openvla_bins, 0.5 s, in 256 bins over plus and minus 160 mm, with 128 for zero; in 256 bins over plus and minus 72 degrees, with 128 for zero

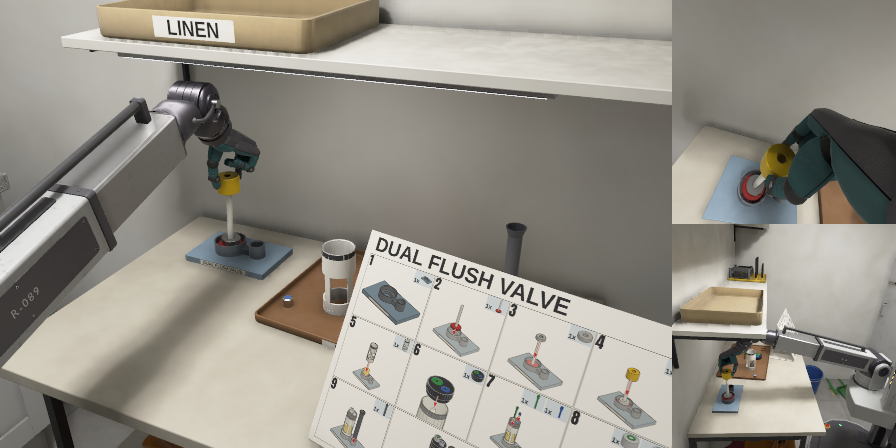R -213 -92 1279, -17 80 58, 64 -35 68, 20, tips 15 17 122, 15 72 123, 7 33 70, -8 29 65, -17 31 57. Base. Camera 661, -1 -90 -44

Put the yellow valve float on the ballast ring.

127 138 134 128 128 128 13 128 128 128 128 128 128 128 128 128 128 128 128 128 128 128 128 128 128
